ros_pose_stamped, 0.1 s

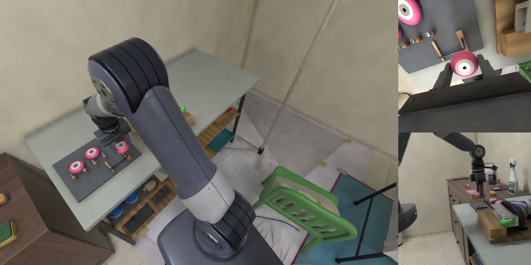R 514 167 109, 1 0 -100, 20 -98 0, 56. Base. Camera -5 143 720, 52 -36 -78, -55 -83 1
pose: {position: {x: 0.5136, y: 0.1671, z: 0.1092}, orientation: {x: 0.995, y: 0.102, z: 0.003, w: 0.001}}
gripper: {position: 0.0556}
base: {forward: 0.0000, left: 0.0000, turn_left: 0.000}

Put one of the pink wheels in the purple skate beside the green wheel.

pose: {position: {x: 0.5229, y: 0.1132, z: 0.1151}, orientation: {x: 0.995, y: 0.102, z: 0.002, w: 0.002}}
gripper: {position: 0.0471}
base: {forward: 0.0001, left: -0.0001, turn_left: 0.000}
